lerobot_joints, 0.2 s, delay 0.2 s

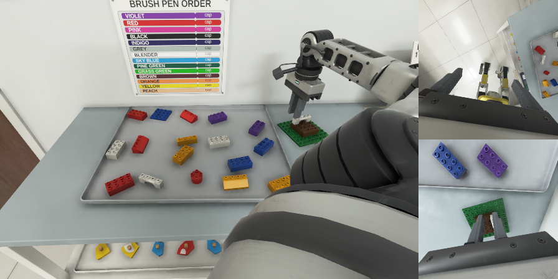R joints 113 110 -107 77 -99 93 -86, 205 -681 82, 0 -1 -100, 80 -60 0, 19. L joints 152 31 -121 92 -40 97 -130, 374 153 388, 0 0 -100, 0 -100 0, 110. Torso joints 343. Base. Head -53 41. Camera 91 -68 445, 46 -61 -65, -80 -60 0
{"right_j1.pos": 113.1, "right_j2.pos": 110.4, "right_j3.pos": -106.6, "right_j4.pos": 76.9, "right_j5.pos": -99.3, "right_j6.pos": 93.1, "right_j7.pos": -85.9, "right_grip.pos": 17, "left_j1.pos": 152.5, "left_j2.pos": 31.0, "left_j3.pos": -120.8, "left_j4.pos": 92.4, "left_j5.pos": -39.5, "left_j6.pos": 97.1, "left_j7.pos": -130.2, "left_grip.pos": 100, "t1.pos": 342.8, "forward.pos": 0.0, "left.pos": 0.0, "turn_left.pos": 0.0, "pan.pos": -53.2, "tilt.pos": 40.6}

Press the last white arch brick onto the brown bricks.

{"right_j1.pos": 113.1, "right_j2.pos": 110.0, "right_j3.pos": -110.3, "right_j4.pos": 100.1, "right_j5.pos": -97.3, "right_j6.pos": 92.7, "right_j7.pos": -52.8, "right_grip.pos": 17, "left_j1.pos": 152.5, "left_j2.pos": 31.1, "left_j3.pos": -120.8, "left_j4.pos": 92.5, "left_j5.pos": -39.5, "left_j6.pos": 97.0, "left_j7.pos": -130.2, "left_grip.pos": 100, "t1.pos": 343.2, "forward.pos": 0.1, "left.pos": 0.0, "turn_left.pos": 0.0, "pan.pos": -53.1, "tilt.pos": 40.6}
